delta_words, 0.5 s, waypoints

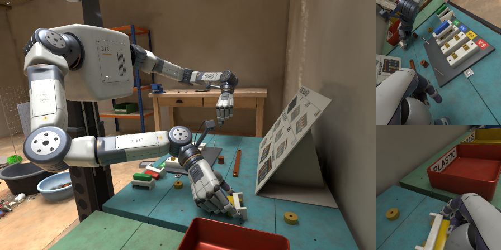R 102 320 435, 70 71 -8, -11 0 -99, 40, tips 15 8 124, 16 83 125, 6 44 71, -10 40 63, -21 39 58. L 149 240 942, 0 100 0, 36 0 93, 13, tips 15 -27 125, 15 -67 125, 6 -43 74, -10 -40 66, -21 -39 60. Base. Camera 1138, -1 25 97, 100 5 0

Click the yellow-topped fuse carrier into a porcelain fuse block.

R left 1 up 16 away 2 ccw 1 tipleft 1 close 15t503534494i503467493m500500495r500500494l500500495 L close 1t500500500i500500500m500500499r500500499l500500500 B500500500
